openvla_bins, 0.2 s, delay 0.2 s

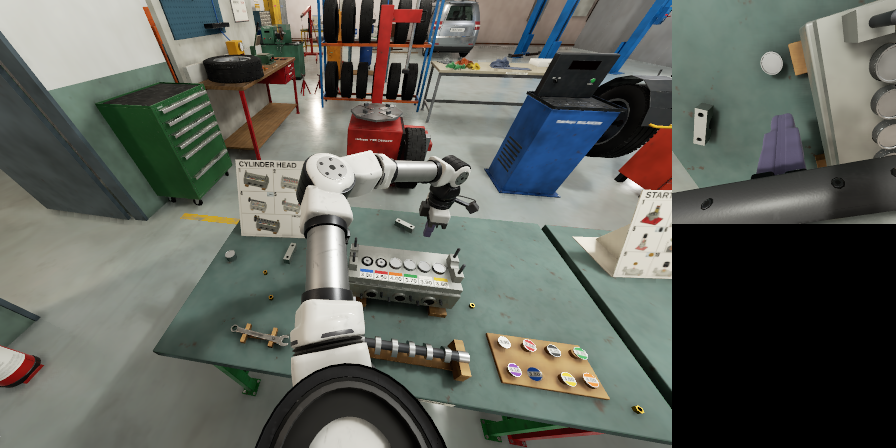R 295 27 724, 0 72 69, -18 68 -71, 0. Base. Camera 1477, 0 -72 -69

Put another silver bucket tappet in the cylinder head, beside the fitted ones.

134 130 131 128 165 163 93 128 128 128
